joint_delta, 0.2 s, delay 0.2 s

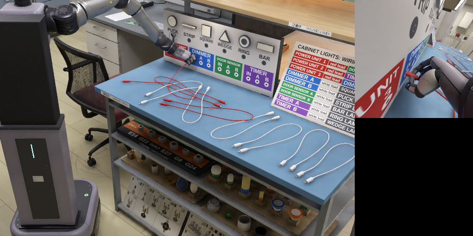R joints 108 44 -31 72 79 25 10, 323 -706 901, 35 -45 -82, -65 -75 14, 1, tips 15 29 89, 15 48 92, 6 37 53, -8 37 47. Torso joints 837. Base. Camera -1673 -582 1796, 85 -2 -52, -2 -100 1

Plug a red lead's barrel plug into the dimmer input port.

R509493490519473499531499t502519489i504482486m500500500r500500500 B500500501
